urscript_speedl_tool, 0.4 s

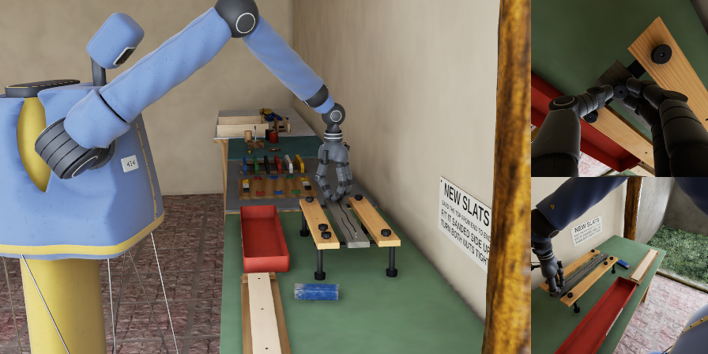R 212 509 1902, 0 100 0, 71 0 -70, 17, tips 0 -21 176, 15 20 178, -15 17 177. Base. Camera 650, -1 23 97, 100 3 0

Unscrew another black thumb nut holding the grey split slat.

speedl(in_tool([0.000, -0.001, 0.001, 0.00, 0.00, -0.19]), a=5)
rq_move(212)
set_thumb([0.000, -0.011, 0.000])
set_index([0.000, 0.010, 0.001])
set_middle([0.000, 0.010, 0.000])
set_base([0.000, 0.000, 0.000])
